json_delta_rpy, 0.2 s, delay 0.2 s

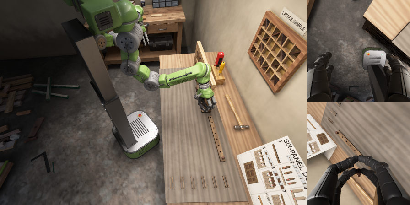R 328 -576 195, -6 -44 -90, -14 89 -43, 0, tips 18 -6 145, 18 5 146, -18 12 146, -18 -13 146. L 425 314 230, 0 0 -100, 0 -100 0, 126, tips 18 74 147, 18 -74 147, -18 -74 147, -18 74 147. Base. Camera -219 -873 989, 31 54 -78, 81 -58 -8

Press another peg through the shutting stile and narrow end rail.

{"right": {"position": {"x": 11.5, "y": 38.5, "z": 19.9}, "rotation": {"roll": 5.2, "pitch": -9.9, "yaw": -9.8}}}
